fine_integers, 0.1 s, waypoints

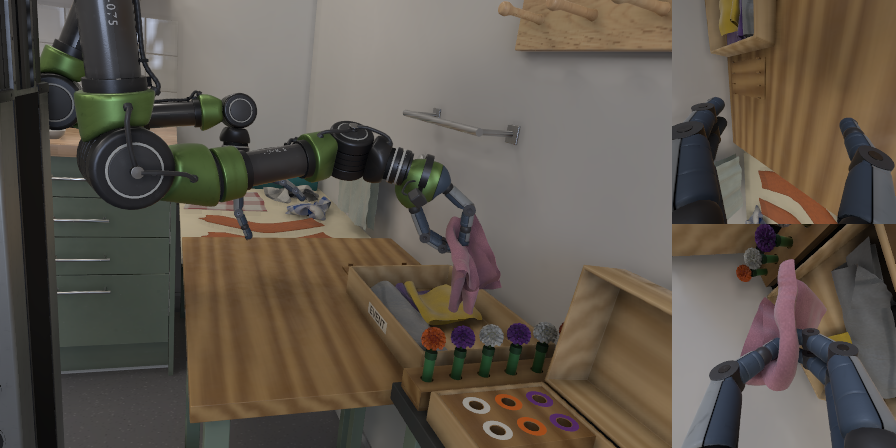R 614 -162 205, 61 -21 -77, -69 33 -64, 0, tips 0 -7 143, 12 9 145, -12 9 145. L 359 212 134, 63 -17 -75, -76 0 -64, 126, tips 0 73 146, 12 -72 147, -12 -72 147. Camera 199 -919 455, 25 93 -28, 97 -23 10
61420,-16165,20453,-14279,21912,-7560,0,0,-722,14300,1151,857,14511,-1152,861,14535,35906,21234,13405,-18041,19287,-8446,12610,0,7284,14554,1151,-7181,14677,-1151,-7223,14676

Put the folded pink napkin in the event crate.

62090,-16514,20179,-15675,21540,-8145,0,0,369,13773,1152,-35,14162,-1151,-52,14172,35837,21161,13354,-18055,19413,-8566,12610,0,7368,14558,1151,-7270,14683,-1152,-7306,14683
